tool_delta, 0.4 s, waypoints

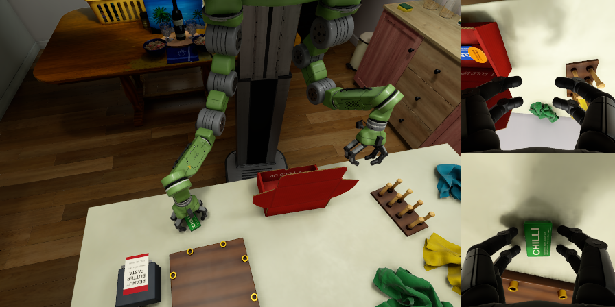R -178 909 381, 4 100 -6, 85 0 53, 64, tips 18 -40 146, 18 40 147, -18 40 147, -18 -40 147. L 474 764 537, -6 94 -35, 99 10 9, 46, tips 18 31 130, 18 -31 130, -18 -31 130, -18 31 130. Base. Camera 929, -2 79 61, 100 3 0

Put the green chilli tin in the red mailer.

R500500503500500500501t500499500i500500500m500500500r500500500 L500500500500500500499t500500500i500500500m500500500r500500500 B500500500
